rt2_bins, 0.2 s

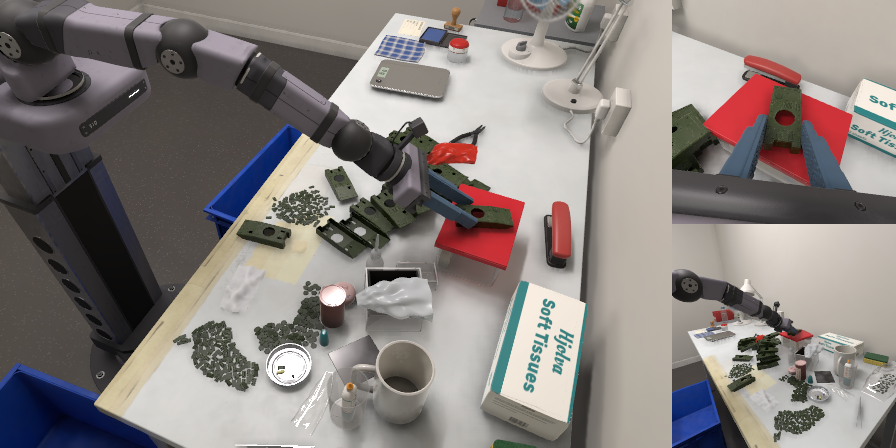R 846 148 864, 79 26 -56, 31 -95 1, 44. Camera 854 -539 1503, -26 64 -73, 93 38 0

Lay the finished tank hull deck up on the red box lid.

0 128 128 125 128 128 128 173
